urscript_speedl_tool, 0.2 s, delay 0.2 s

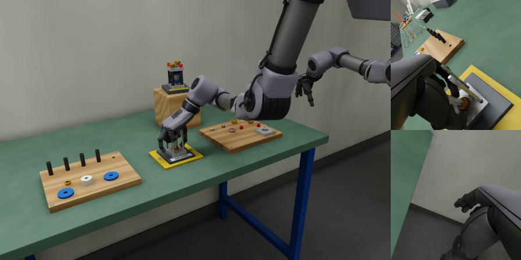R 478 420 1293, 20 97 10, -17 -7 98, 96, tips 15 -12 123, 26 105 124, 5 106 125, -16 106 122, -40 102 103. L -87 466 957, 0 100 -1, 96 0 28, 13, tips 12 -20 124, 21 -51 106, 5 -45 63, -15 -91 121, -28 -40 51. Base. Camera 1365, -1 40 92, 100 3 0

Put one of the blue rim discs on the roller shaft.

speedl(in_tool([0.000, 0.000, 0.000, 0.00, 0.00, 0.00]), a=5) # right
rq_move(0) # right
set_thumb([0.000, 0.000, 0.000]) # right
set_index([0.000, 0.000, 0.000]) # right
set_middle([0.000, 0.000, 0.000]) # right
set_ring([0.000, 0.000, 0.000]) # right
set_little([0.000, 0.000, 0.000]) # right
speedl(in_tool([-0.002, -0.006, -0.060, 0.00, 0.00, 0.00]), a=5) # left
rq_move(213) # left
set_thumb([0.000, 0.000, 0.000]) # left
set_index([0.000, 0.000, 0.000]) # left
set_middle([0.000, 0.000, 0.000]) # left
set_ring([0.000, 0.000, 0.000]) # left
set_little([0.000, 0.000, 0.000]) # left
set_base([0.000, 0.000, 0.00])
